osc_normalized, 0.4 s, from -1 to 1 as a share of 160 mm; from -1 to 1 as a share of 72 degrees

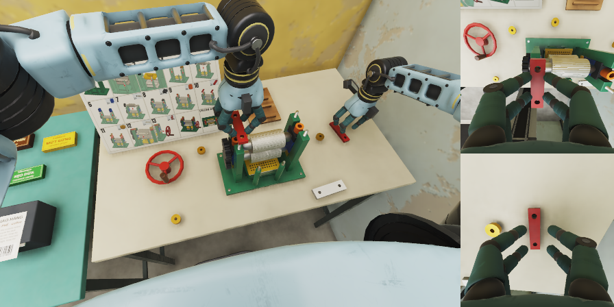R 472 -514 48, 0 0 -100, 15 -99 0, 31, tips 19 -24 132, 19 24 131, -19 24 131, -19 -23 131. L 408 -107 252, -1 1 -100, 0 -100 -1, 16, tips 18 17 130, 19 -16 130, -19 -16 130, -19 17 130. Base. Camera 119 -20 647, 48 -11 -87, -23 -97 0

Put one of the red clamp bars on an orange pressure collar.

[0.000, 0.000, 0.000, 0.000, 0.000, 0.000, 0.44, 0.000, 0.000, 0.000, 0.000, 0.000, 0.000, 0.000, 0.000, 0.000, 0.000, 0.000, 0.000, 0.003, 0.001, -0.022, 0.000, 0.000, 0.000, 0.98, 0.000, 0.000, 0.000, 0.000, 0.000, 0.000, 0.000, 0.000, 0.000, 0.000, 0.000, 0.000, 0.000, 0.000, 0.000]
